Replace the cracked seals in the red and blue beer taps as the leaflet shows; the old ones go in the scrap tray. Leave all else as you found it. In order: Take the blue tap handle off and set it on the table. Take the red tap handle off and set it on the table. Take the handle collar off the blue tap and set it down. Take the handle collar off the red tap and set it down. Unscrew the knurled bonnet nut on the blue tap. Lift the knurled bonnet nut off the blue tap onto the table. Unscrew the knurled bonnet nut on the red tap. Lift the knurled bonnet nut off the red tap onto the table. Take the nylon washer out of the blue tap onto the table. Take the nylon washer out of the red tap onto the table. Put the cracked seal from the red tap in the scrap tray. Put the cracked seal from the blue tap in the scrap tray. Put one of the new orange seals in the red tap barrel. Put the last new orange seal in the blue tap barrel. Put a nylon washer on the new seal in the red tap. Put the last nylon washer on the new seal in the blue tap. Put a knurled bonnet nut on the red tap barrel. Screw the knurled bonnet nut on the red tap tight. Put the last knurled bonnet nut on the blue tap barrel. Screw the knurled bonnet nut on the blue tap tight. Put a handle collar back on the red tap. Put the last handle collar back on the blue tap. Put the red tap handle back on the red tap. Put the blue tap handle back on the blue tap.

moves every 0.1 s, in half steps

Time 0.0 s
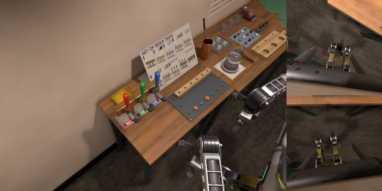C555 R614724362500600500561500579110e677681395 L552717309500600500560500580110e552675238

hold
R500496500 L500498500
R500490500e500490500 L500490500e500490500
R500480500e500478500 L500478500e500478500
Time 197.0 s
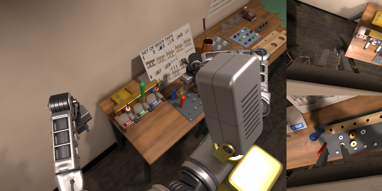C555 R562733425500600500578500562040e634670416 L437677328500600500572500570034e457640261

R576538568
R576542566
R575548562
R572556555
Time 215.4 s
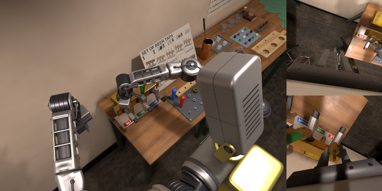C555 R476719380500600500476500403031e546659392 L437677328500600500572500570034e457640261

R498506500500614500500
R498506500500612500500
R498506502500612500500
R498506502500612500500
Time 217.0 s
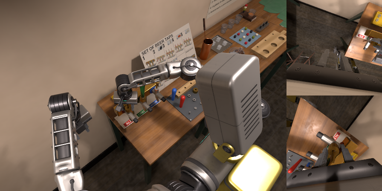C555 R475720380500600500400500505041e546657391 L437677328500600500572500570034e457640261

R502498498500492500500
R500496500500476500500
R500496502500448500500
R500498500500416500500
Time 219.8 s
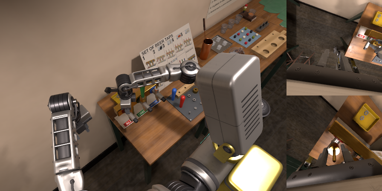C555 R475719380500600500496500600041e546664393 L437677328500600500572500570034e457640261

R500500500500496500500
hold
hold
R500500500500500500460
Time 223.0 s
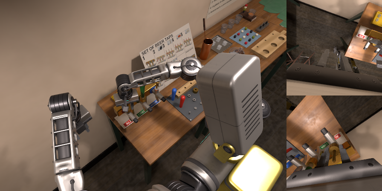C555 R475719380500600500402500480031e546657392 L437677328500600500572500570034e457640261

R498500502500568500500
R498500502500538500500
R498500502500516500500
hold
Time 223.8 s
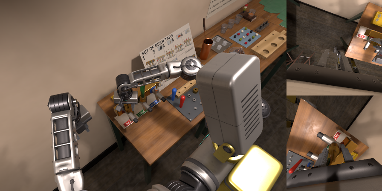C555 R475719380500600500400500506042e546657391 L437677328500600500572500570034e457640261

R500500500500498500500
R500500500500496500500
R500500500500482500500
R500500500500464500500
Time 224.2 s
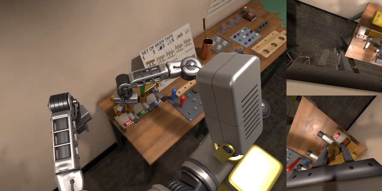C555 R475719380500600500400500496042e546657391 L437677328500600500572500570034e457640261

R500498500500432500500
R500500500500404500500
R500500500500392500500
R500500500500390500500
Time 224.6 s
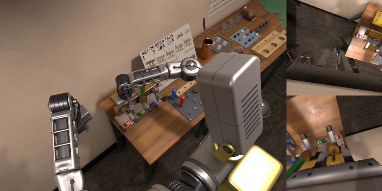C555 R475719380500600500426500433042e546658392 L437677328500600500572500570034e457640261

R500500500500390500500
R500500500500390500500
R500500500500390500500
R500500500500388502500
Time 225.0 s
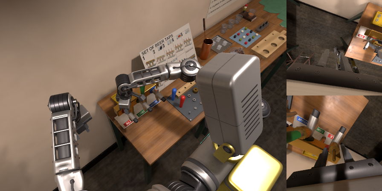C555 R475719380500600500498500400042e546660392 L437677328500600500572500570034e457640261

R500500500500388502500
R500500500500390500500
R500500500500390500500
R500500500500388500500
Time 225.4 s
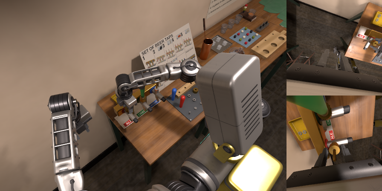C555 R475719380500600500572500430042e546661393 L437677328500600500572500570034e457640261

R500500500500388500500
R500500500500390500500
R500500500500390500500
R500500500500388500500
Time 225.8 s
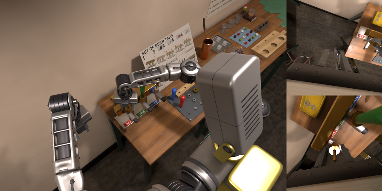C555 R475719380500600500600500505042e546663393 L437677328500600500572500570034e457640261

R500500500500388500500
R500500500500390500500
R500500500500390500500
R500500500500390500500
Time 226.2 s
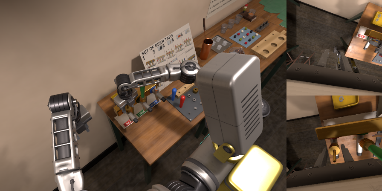C555 R475719380500600500564500577042e546664393 L437677328500600500572500570034e457640261

R500500500500388500500
R500500500500394500500
R500500500500418500500
R500500500500448500500
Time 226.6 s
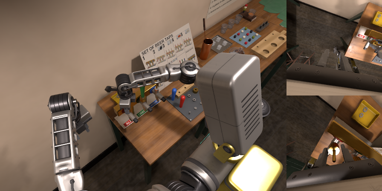C555 R475719380500600500506500600042e546664393 L437677328500600500572500570034e457640261

R500500500500474500500
hold
hold
R500500500500500500460
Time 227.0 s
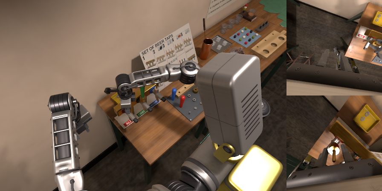C555 R475719380500600500495500600039e546664393 L437677328500600500572500570034e457640261

R500500500500500500460
R500500500502500500469
hold
R500500500500504500500
R500500500500516500500
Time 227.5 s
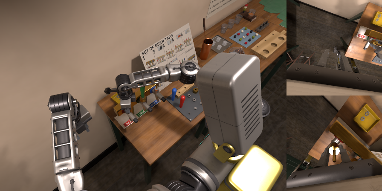C555 R475719380500600500497500600031e546664393 L437677328500600500572500570034e457640261

R500502500500536500500
R500502500500568500500
R500502500500596500500e502492500
R500502500500608500500
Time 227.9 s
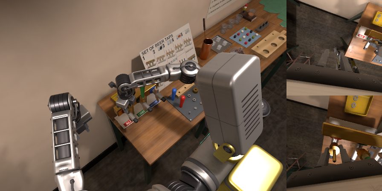C555 R475719380500600500550500587031e546664393 L437677328500600500572500570034e457640261

R500502500500610500500
R500500500500610500500
R500500500500612500500
R500500500500612500500
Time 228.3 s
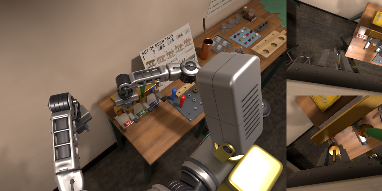C555 R475719380500600500597500522031e546663393 L437677328500600500572500570034e457640261

R498500500500612500500
R498500500500610500500
R498500500500610500500
R498500500500612500500
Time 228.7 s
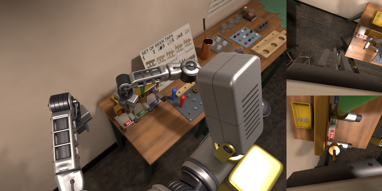C555 R475719380500600500583500444031e546662393 L437677328500600500572500570034e457640261

R498500500500612500500
R498500500500610500500
R498500500500610500500e499488496
R498500500500612500500
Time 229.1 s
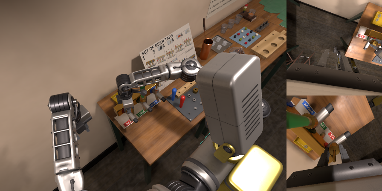C555 R476719380500600500516500401031e546660393 L437677328500600500572500570034e457640261

R498500500500612500500
R498500500500612500500
R498500500500612500500
R498500502500610500500
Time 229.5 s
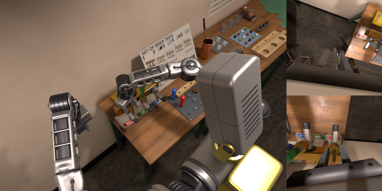C555 R475719380500600500438500422031e546659392 L437677328500600500572500570034e457640261

R498500502500610500500
R498500502500612500500
R498500502500608500500
R498500502500582500500
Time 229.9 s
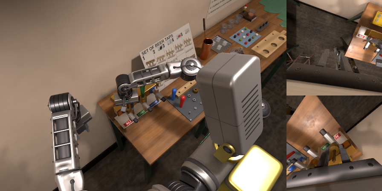C555 R475719380500600500401500488031e546658392 L437677328500600500572500570034e457640261

R498500502500552500500
R498500502500526500500
hold
hold
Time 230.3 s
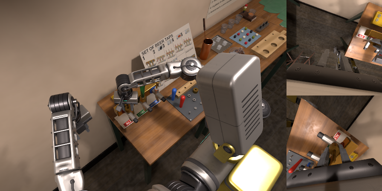C555 R475719380500600500400500505031e546657391 L437677328500600500572500570034e457640261

R498500502500500500511
hold
hold
hold
R502500500500496500500
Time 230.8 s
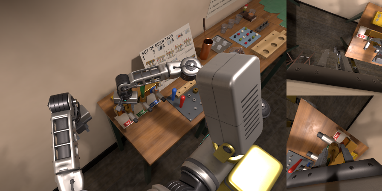C555 R475719380500600500400500505042e546657391 L437677328500600500572500570034e457640261

R502500500500484500500
R500498500500464500500
R500498500500432500500
R500500500500404500500
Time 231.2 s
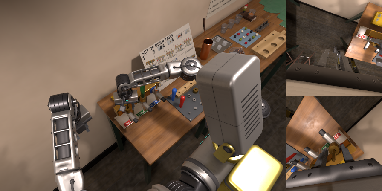C555 R475719380500600500401500486042e546658392 L437677328500600500572500570034e457640261

R500500500500392500500
R500500500500390500500
R500500500500390502500
R500500500500390502500
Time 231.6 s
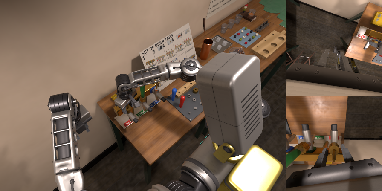C555 R475719380500600500441500420042e546659392 L437677328500600500572500570034e457640261

R500500500500390500500
R500500500500388500500
R500500500500388500500
R500500502500390500500
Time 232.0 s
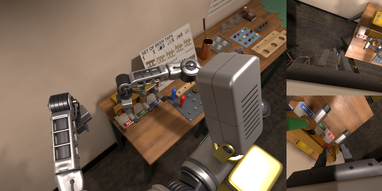C555 R475719380500600500519500402042e546661393 L437677328500600500572500570034e457640261

R500500500500390500500
R500500498500388500500
R500500500500388500500
R500500502500390500500
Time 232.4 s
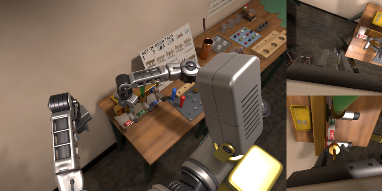C555 R475719380500600500585500447042e546662393 L437677328500600500572500570034e457640261

R500500500500390500500
R500500500500388500500
R500500500500388500500
R500500500500390500500
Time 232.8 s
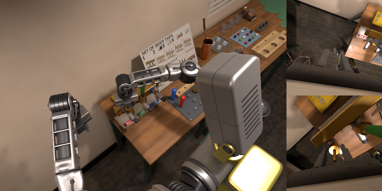C555 R475719380500600500597500526042e546663393 L437677328500600500572500570034e457640261

R500500500500390500500
R500500500500390500500
R500500500500388500500
R500500500500394500500
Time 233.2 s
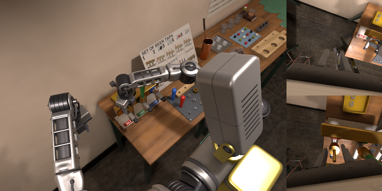C555 R475719380500600500538500593042e546664393 L437677328500600500572500570034e457640261

R500500500500418500500
R500500500500448500500
R500500500500474500500
hold
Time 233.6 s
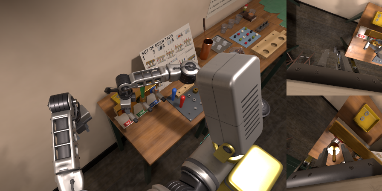C555 R475719380500600500495500600042e546664393 L437677328500600500572500570034e457640261

hold
R500500500500500500460
R500500500500500500460
R500500500500500500468
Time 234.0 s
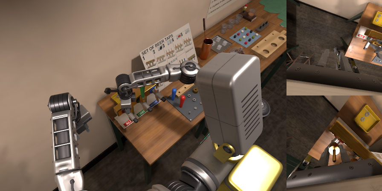C555 R475719380500600500494500600032e546665393 L437677328500600500572500570034e457640261

hold
R500500500500504500500
R500500500500518500500
R500502500500536500500
R500502500500568500500e498488498
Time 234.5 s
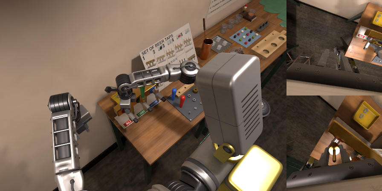C555 R475719380500600500508500600032e546664393 L437677328500600500572500570034e457640261

R500502500500596500500
R500502500500608500500
R500502500500610500500
R500502500500610500500
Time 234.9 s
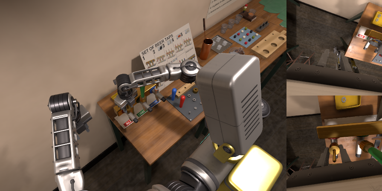C555 R475719380500600500574500567032e546662393 L437677328500600500572500570034e457641261

R500502500500610500500
R498500500500610500500
R498500500500612500500
R498500500500612500500
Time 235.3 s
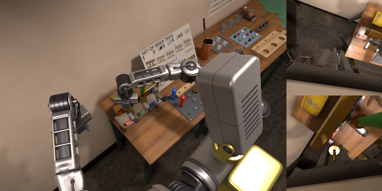C555 R475719380500600500600500492032e546662393 L437677328500600500572500570034e457641261

R498500500500612500500
R498500500500610500500
R498500500500610500500
R498500500500612500500
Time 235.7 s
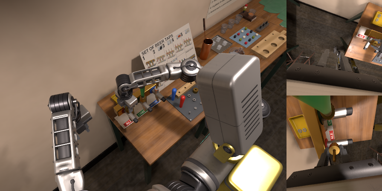C555 R475719380500600500562500422032e546661393 L437677328500600500572500570034e457640261

R498500500500612500500
R498500500500612500500
R498500500500612500500
R498500500500610502500
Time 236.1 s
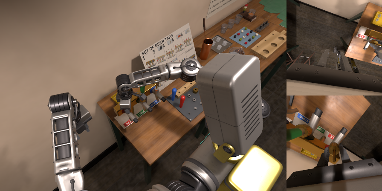C555 R476719380500600500484500401032e546660392 L437677328500600500572500570034e457640261

R498500500500610502500
R498500502500612500500
R498500502500612500500
R498500502500612500500
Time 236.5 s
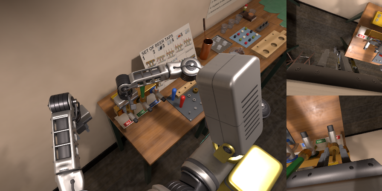C555 R475719380500600500417500444032e546658392 L437677328500600500572500570034e457640261

R498500502500608500500
R500500498500582500500
R498500498500554500500
R498500500500530500500
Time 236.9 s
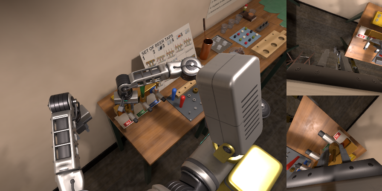C555 R475719380500600500400500499032e546657391 L437677328500600500572500570034e457641261

hold
hold
R498500500500502500512
hold
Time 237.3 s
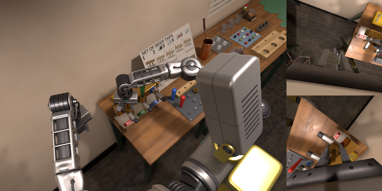C555 R475719380500600500400500504043e546657391 L437677328500600500572500570034e457640261

hold
hold
R502498500
R500482500
R500460500
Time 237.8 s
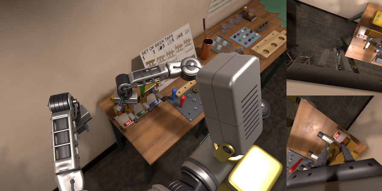C555 R475718380500600500400500505044e546657391 L437677328500600500572500570034e457641261

R500432500
R502414500
R508420501500498500500
R520440503500494500500
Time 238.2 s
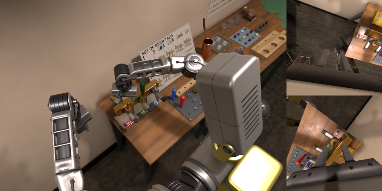C555 R476702380500600500400500504044e547649390 L437677328500600500572500570034e457640261

R547464510500490500500
R576484519500488500500
R595500526500486500500
R600512529500484500500e590486568
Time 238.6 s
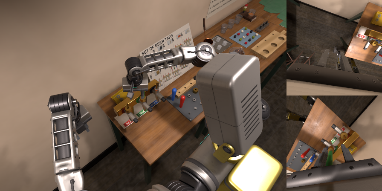C555 R490697384500600500400500496044e560644401 L437677328500600500572500570034e457641261

R600522531498482500500e591494560
R600528533498482498500e592506554
R599530537500482498500
R596530541500482498500
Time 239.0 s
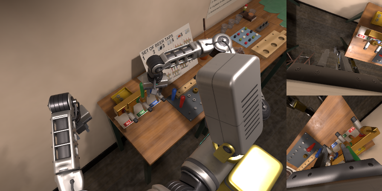C555 R512703391499600500402499482044e580644413 L437677328500600500572500570034e457640261

R594534543500484498500
R592536544500484500500
R589536548500482500500
R587536549500482498500
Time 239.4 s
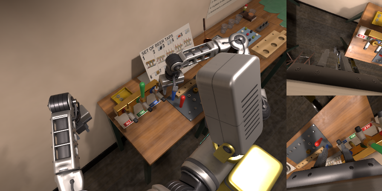C555 R529709399499600500404499472044e602650419 L437677328500600500572500570034e457640261

R587538551500484498500
R584540553500484498500e592530498
R582542555500484500500e589526489
R579542558500482500500
